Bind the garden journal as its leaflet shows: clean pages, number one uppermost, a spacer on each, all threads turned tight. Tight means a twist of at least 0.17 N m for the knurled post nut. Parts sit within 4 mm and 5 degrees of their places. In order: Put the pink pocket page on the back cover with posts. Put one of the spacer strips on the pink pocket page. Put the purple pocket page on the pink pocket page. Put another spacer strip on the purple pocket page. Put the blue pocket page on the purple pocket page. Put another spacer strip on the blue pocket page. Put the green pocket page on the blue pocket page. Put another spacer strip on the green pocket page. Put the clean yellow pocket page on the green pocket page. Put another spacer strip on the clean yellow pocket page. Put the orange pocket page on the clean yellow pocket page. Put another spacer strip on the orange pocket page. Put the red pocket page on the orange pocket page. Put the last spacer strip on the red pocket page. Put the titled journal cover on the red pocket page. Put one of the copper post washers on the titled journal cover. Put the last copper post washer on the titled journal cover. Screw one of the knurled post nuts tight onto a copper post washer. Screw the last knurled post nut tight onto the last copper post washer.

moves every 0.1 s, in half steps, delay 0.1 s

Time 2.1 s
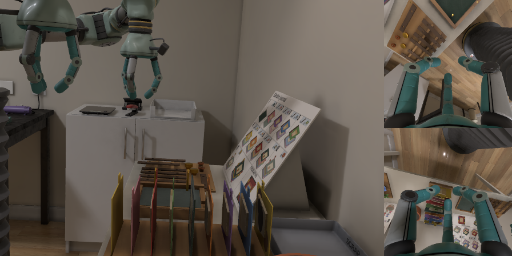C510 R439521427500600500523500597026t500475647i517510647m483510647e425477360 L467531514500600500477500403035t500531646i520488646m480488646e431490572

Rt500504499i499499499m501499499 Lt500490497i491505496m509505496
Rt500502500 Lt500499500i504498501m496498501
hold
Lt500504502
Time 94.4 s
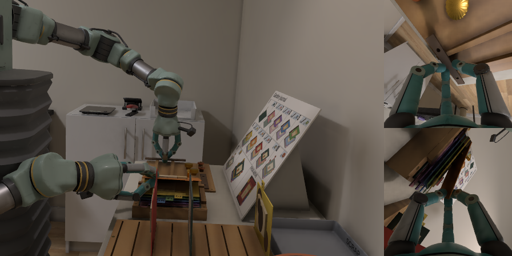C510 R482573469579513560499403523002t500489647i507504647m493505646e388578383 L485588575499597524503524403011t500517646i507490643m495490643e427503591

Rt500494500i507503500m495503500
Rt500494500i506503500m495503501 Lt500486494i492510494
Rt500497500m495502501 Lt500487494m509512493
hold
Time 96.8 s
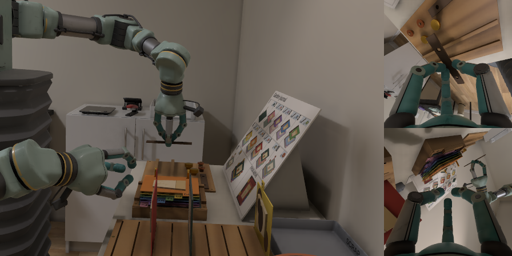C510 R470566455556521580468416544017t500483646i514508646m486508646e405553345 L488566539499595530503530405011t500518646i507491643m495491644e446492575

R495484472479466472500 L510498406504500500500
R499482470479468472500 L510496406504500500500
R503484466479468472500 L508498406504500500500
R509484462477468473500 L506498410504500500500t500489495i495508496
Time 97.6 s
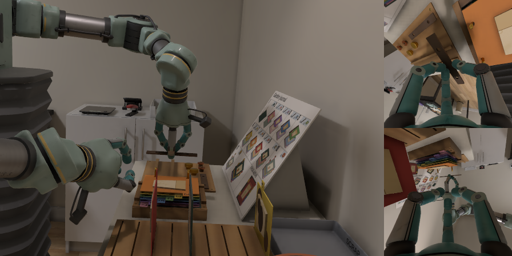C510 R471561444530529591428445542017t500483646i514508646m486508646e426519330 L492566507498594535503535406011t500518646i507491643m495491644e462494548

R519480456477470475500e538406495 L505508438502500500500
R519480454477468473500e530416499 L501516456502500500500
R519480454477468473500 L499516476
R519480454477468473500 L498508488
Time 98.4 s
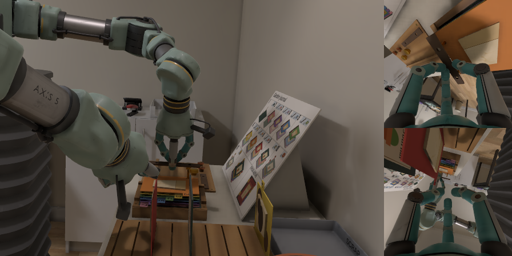C510 R478556427509546588404481520017t500483646i514508646m486508646e434492328 L493569494498593537503537407011t500518646i507491643m495491644e466496534

R541470443477468475500e510474506
R549470443479472476500e512474508
R541490457486480482500
R523512475492488490500
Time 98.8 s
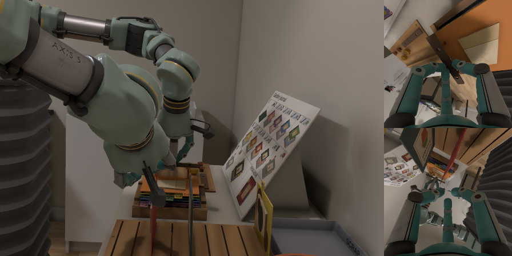C510 R484552417501556583400498503017t500483646i514508646m486508646e434487329 L493569494498593537502537407011t500518646i507491643m495491644e466496534

R510518490496494496500
R504512496
hold
hold
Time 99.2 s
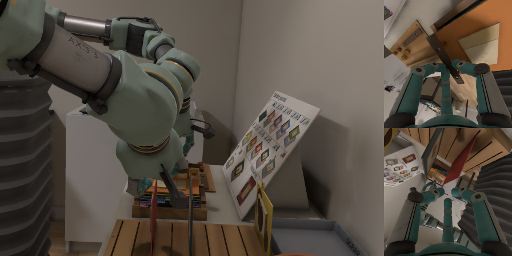C510 R488554414499559580400502497017t500483646i514508646m486508646e436487330 L493569494498593537502537407011t500518646i507491643m495491644e466496534

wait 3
R496496504 L498498504
R496496506 L496500506
hold
Lm505510495
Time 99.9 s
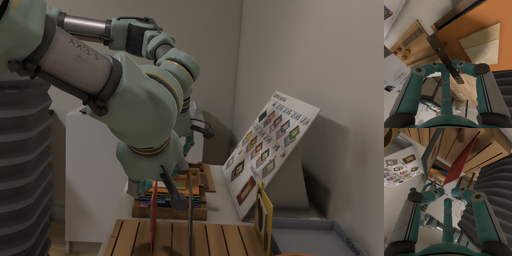C510 R488555414499560580400502497017t500483646i514508646m486508646e437487330 L493569494498593537502537407011t500518646i507491643m495491644e466496535

hold
hold
R498518502498500498500 L498500502500498500500
R500540502 L496502502498496500500
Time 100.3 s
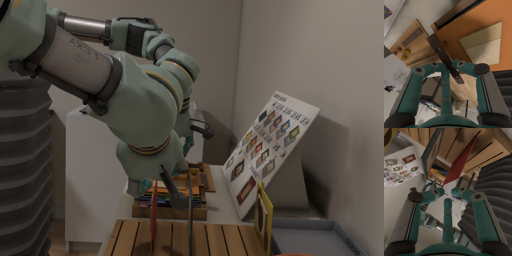C510 R488555414499560580400502497017t500483646i514508646m486508646e437487330 L493569494498593537502537407011t500518646i507491643m495491644e466496535

R500556502 L496506504
R498552502t500504500i497498500m503498500 L496508504498496500500
R496534502i496498500m504498500 L498510502
Rt500505500i496498500m504498500 L498512502
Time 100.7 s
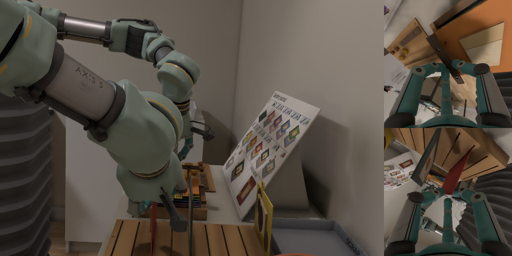C510 R488564414499560580400503497014t500485646i513508646m487507646e439491331 L493571495497593536504536407011t500518646i507491643m495491644e466497536

Rt500505500i496498500m504498500 L498518500500500500500
Rt500505500i496498500m504498500 L496520502t500492496i496506497m504506496
R498498502t500505500i496497500m504498500 L496516502t500497499i499502499m501503499
Rt500499500i496497500m500500499 L498506502t500501500i501500500m499500500
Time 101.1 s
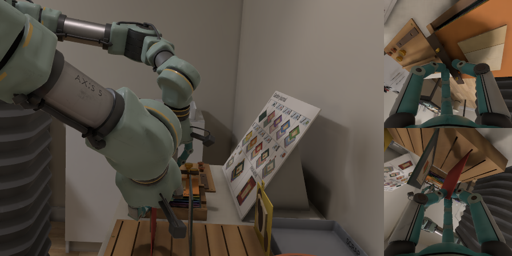C510 R488565414499560580400503497005t500490647i509506647m491506647e439492332 L493574495497593536505536407011t500518646i507490643m495490644e466499535

R498498502i495496499m499500499 Lt500502500i502499500m498499500
Rt500510495i490493493m511493493 Lt500503500i503498500m497498500
Rt500520489i480488484m521487485 Lt500505500i504498500m496498500
Rt500526484i474484476m528484478 Lt500508501i508498502m489497502
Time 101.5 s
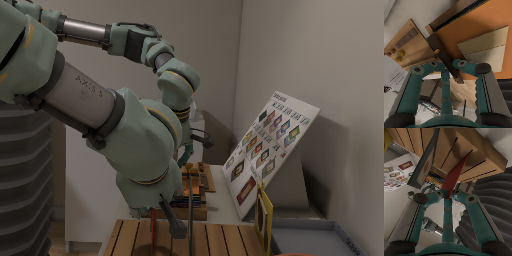C510 R488565414499560580400503497000t500490647i505504646m493504645e439492332 L493575495497593536505536407016t500520646i510489643m492489644e466500535

Rt500524485 Lt500509501i509498502m488498502
Lt500508501i508499502m490499502
Rt500522486i475484478 Lt500508501i506499501m494500501
Lt500507502i504500501
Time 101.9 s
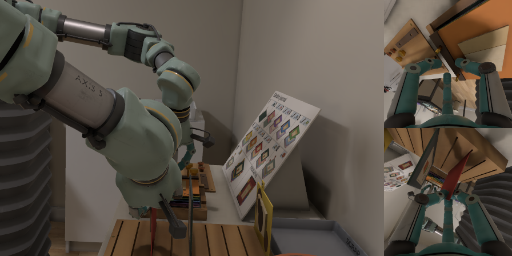C510 R488565414499560580400503497000t500492646i505504646m495504645e439492332 L493575495497593536505536407031t500525645i519487645m481487646e466500535

Rt500523485 Lt500507502
L496498502
Lt500507503
Re498516500
Re494528498
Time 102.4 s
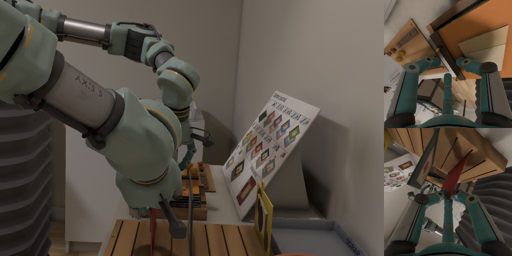C510 R488565414499560580400503497000t500492646i505504646m495504645e439492332 L493574495497593536505536407035t500527646i522487646m479487646e466500535

Re490534496 Lm499500500
Re486534494
Re488534496 Lt500505502
Re490532498
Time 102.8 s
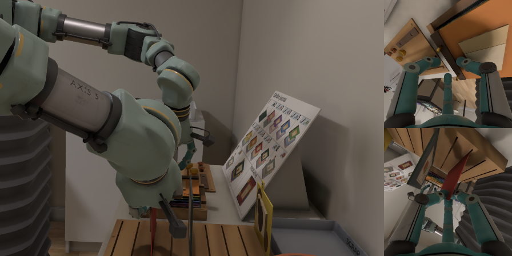C510 R488565414499560580400503497000t500492646i505504646m495504645e437496331 L493574495497593536505536407036t500528647i522487646m478487646e466499535

R498494502e490530498
R498480502e492520498
R498460502e492506496 L498500502
R498432506e494484494 L496482502e502498496
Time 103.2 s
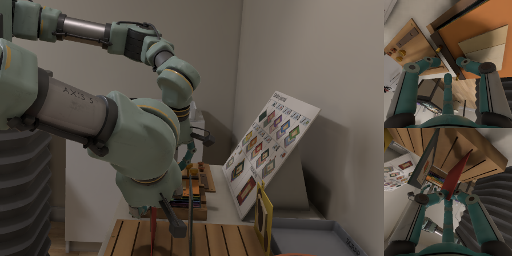C510 R488564414499560580400503497000t500492646i505504646m495504645e435501330 L493574495497593536505536407036t500527647i522487646m478487646e466499535

R496414512 L498460502
R495424530504504504500 L500440508498510502500t500502500
R489452550508510510500 L506432520496522504500t500495499
R487488556516518516500 L511446530494534506500t500494498
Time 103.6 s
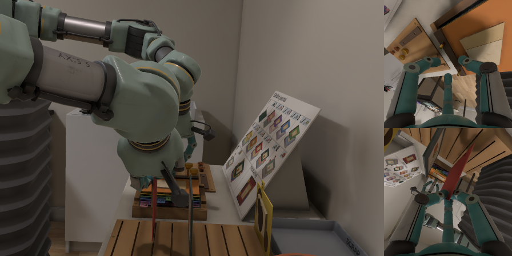C510 R488552416500560580400502498000t500492646i505504646m495504645e433498328 L493569495497593536504536407039t500532648i522487646m478487646e466497536

R489510546520524520500 L515466538492540506500t500495499
R493518528524530521500 L517484540490544508500
R492512516527532523500 L517488542490546508500
R492506510527532523500 L517490540490548508500
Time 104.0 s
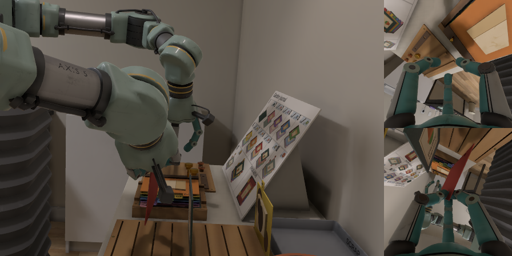C510 R487552424504551586401491510000t500492646i505504646m495504645e433501329 L496562500501595532481532407035t500526647i522487646m478487646e464490543

R494502510525532523500 L515490540490548508500
R494500510524530521500 L517492542490546508500
R494500512524530521500 L517492542490546508500
R494502510527532523500 L519492542490546506500e483502540
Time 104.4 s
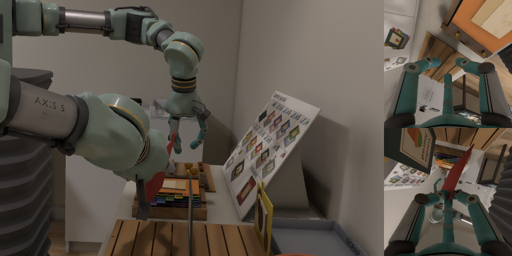C510 R486553426515539591407475526000t500492646i505504646m495504645e429505327 L499561507504597526454525415035t500526647i522487646m478487646e461487551

R492502512527532523500 L519492542490546506500
R494500510527532523500 L517492542490546506500
R492500512525530523500 L517492542492548508500
R494500512525530523500 L517490542492548508500
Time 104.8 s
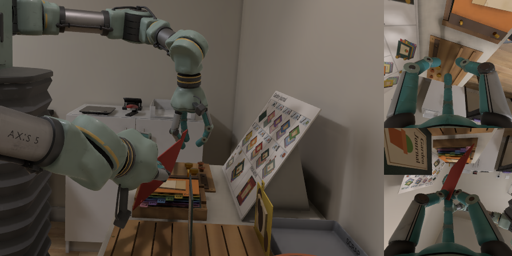C510 R486553427527527592417458537000t500492646i505504646m495504645e424509326 L503560513506598519431518430035t500526647i522487646m478487646e458487558

R492500512525532523500 L519490542490548508500
R494502512525532523500 L519490542490546508500
R492502514527532523500 L517490542490546508500
R492500514526532521500 L517490542490546508500
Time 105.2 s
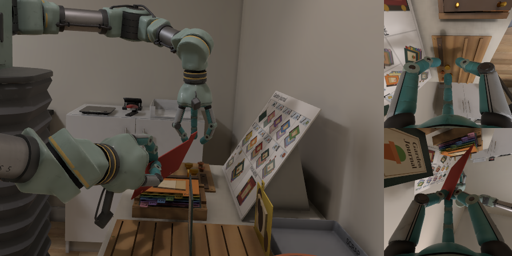C510 R486553429541519589432441544000t500492646i505504646m495504645e418517326 L506559520505599512413510451035t500526647i522487646m478487646e455485563

R492500512526532521500 L517492542490546506500
R492500512525532523500 L517492540490546506500
R494502516525530523500 L517492538492544506500
R493506526525530523500 L515492532492538506500
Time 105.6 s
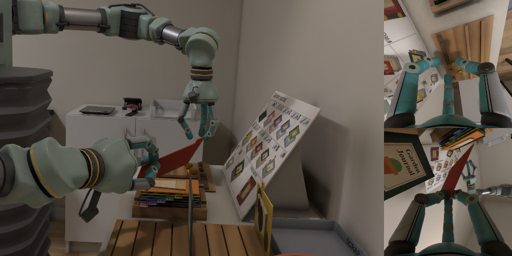C510 R485554431555512583450426544000t500492646i505504646m495504645e408531330 L510558527503600505403504477035t500526647i522487646m478487646e453485567

R493508538527532523500 L511494524494528504500
R493514552527532523500 L506496516496518502500
R492518568527532523500 L502496510498510502500
R492524586525532523500
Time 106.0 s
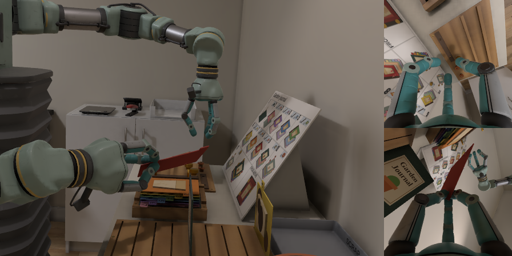C510 R485555437568509573470413539000t500492646i505504646m495504645e398550341 L512557531501600500400501495035t500526647i522487646m478487646e452484567

R490528598525532523500
R490528606525532523500
R490528606522530521500
R492524588518524518500
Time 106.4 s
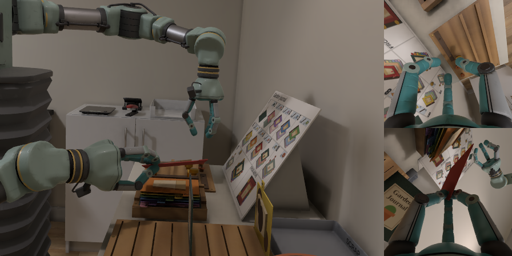C510 R484560452579509560489405530000t500492646i505504646m495504645e387572371 L513557532500600500400500497035t500526647i522487646m478487646e453484567

R493518566514518514500
R495510538510512508500
R496504520
R498500508502502502500e502508516
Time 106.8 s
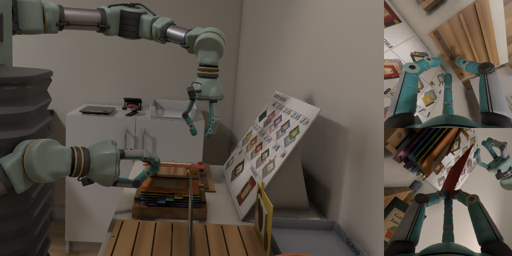C510 R484564465585512551501402521000t500492646i505504646m495504645e378578397 L512557532500600500400500497035t500526647i522487646m478487646e453484567

Re510506502
hold
hold
hold
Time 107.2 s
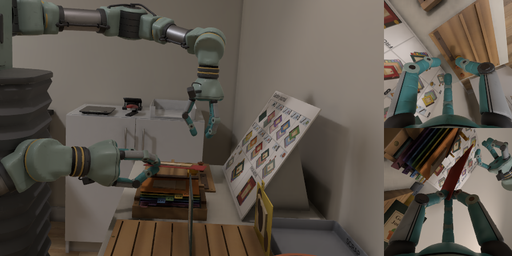C510 R484565466586512550502402520000t500492646i505504646m495504645e378579399 L513557532500600500400500497035t500526647i522487646m478487646e453484567

R498498498
hold
hold
R500498494 L498496496
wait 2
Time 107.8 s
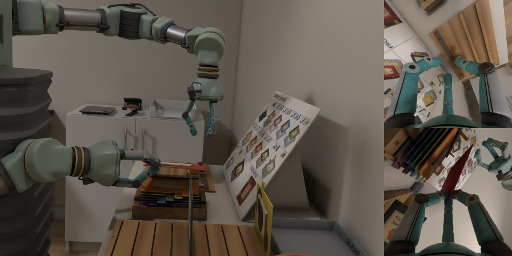C510 R484565466586512550502402520000t500492646i505504646m495504645e378579398 L513557532500600500400500497035t500526647i522487646m478487646e453484567

R498498498
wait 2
R498498498 Li501499501m499500501
Lt500509503i509495503m492495503
Lt500526505i525486505m476486505
Lt500545502i539477502m462478502
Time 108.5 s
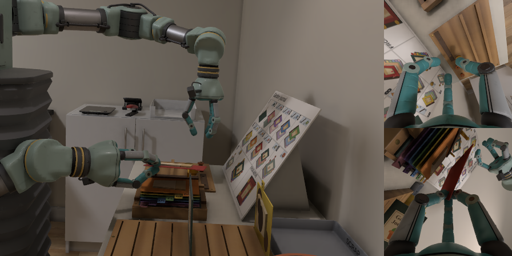C510 R484565465586512550502402520000t500492646i505504646m495504645e378579398 L513557532500600500400500497039t500528648i524486647m476486647e453484567

Lt500544497i539477497m463479498
Li527484495m472484495
Rm525484479 Lt500515496
Ri476484478m524484479 Lt500507498
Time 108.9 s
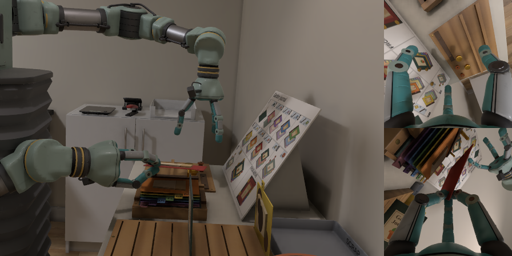C510 R484565465586512550502402520000t500492646i505504646m495504645e378579398 L513557532500600500400500497135t500577648i566462648m436463649e453484567

hold
Ri477484478m523484479
R498498502502498500500m524484479 L498502498t500486500i493504500m507504500
R496502506502492500500 L498508498t500486500i490506500m510506500
